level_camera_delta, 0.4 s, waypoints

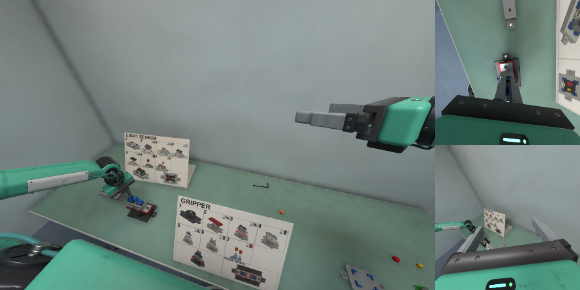R 201 130 256, -51 32 80, 86 11 51, 110. L -439 646 387, 0 100 -1, 57 1 82, 8. Base. Head 15 40. Camera 1637, 0 64 77, 100 0 0

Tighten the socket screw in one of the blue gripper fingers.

R500500500 L502500502500535500492 B500500500
